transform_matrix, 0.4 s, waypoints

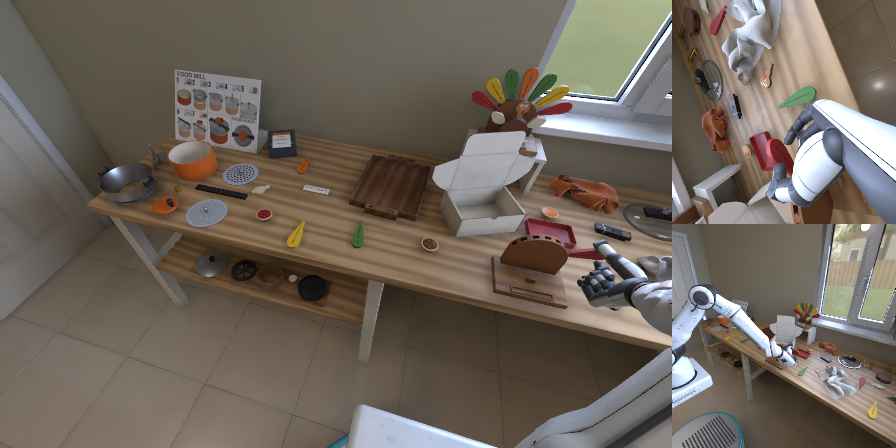R 702 -346 944, 95 29 -15, 0 -46 -89, 25, tips 24 34 155, 24 96 156, 9 64 90, -14 61 80, -31 59 73. Base. Camera 19 177 1600, 66 19 -72, 28 -96 0
matrix: 0.325 -0.001 0.946 0.702 -0.839 -0.462 0.288 -0.346 0.436 -0.887 -0.151 0.944; gripper: 0.025; thumb: 0.024 0.034 0.155; index: 0.024 0.096 0.156; middle: 0.009 0.064 0.090; ring: -0.014 0.061 0.080; little: -0.031 0.059 0.073
base: 0.000 0.000 0.000

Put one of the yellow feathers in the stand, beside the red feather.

matrix: 0.326 -0.002 0.945 0.690 -0.838 -0.463 0.288 -0.349 0.437 -0.886 -0.153 0.946; gripper: 0.024; thumb: 0.024 0.034 0.154; index: 0.023 0.098 0.156; middle: 0.009 0.062 0.105; ring: -0.014 0.058 0.092; little: -0.030 0.056 0.083
